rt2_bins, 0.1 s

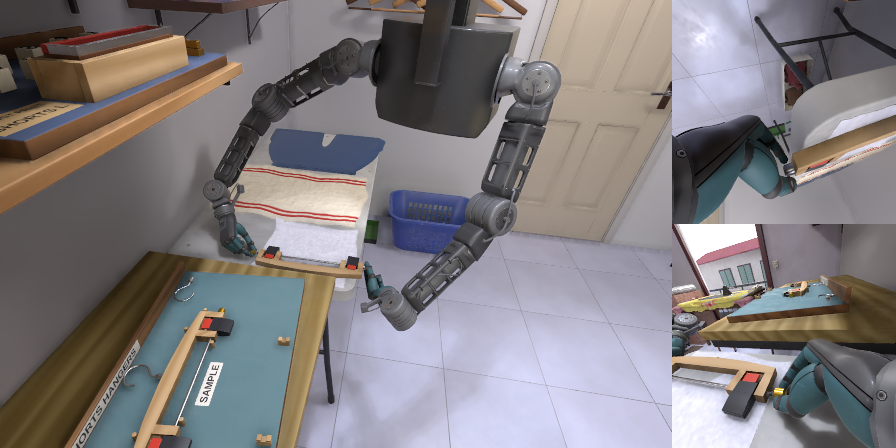R 409 -383 755, -24 62 -74, 94 35 -1, 2, tips 15 35 124, 16 60 126, 7 44 63, -10 42 56. L 279 -38 747, -65 -70 31, 32 13 94, 12, tips 15 -28 125, 15 -66 125, 6 -44 74, -10 -40 66. Base. Camera 1095 288 1500, -73 -39 -56, -50 87 4

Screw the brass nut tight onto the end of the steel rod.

0 128 128 128 128 128 128 255 128 128 128 128 128 128 128 128 128 128 128 128 128 128 128 128 129 128 229 128 126 128 128 130 128 128 128 128 128 128 128 128 128 128
